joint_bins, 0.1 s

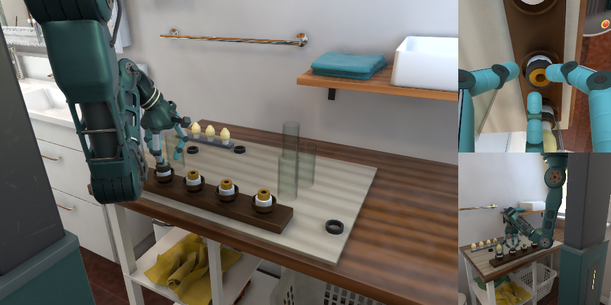R joints -39 2 131 -41 -111 -131, 344 128 105, 1 0 -100, -84 54 0, 35, tips 0 -28 151, 20 11 150, -22 13 151. Torso joints 710. Base. Camera -256 -492 528, 74 51 -44, 55 -84 -4

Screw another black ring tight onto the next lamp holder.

142 135 126 136 132 114 78 128 126 129 130 129 129 127 129 129 128 128 128 128
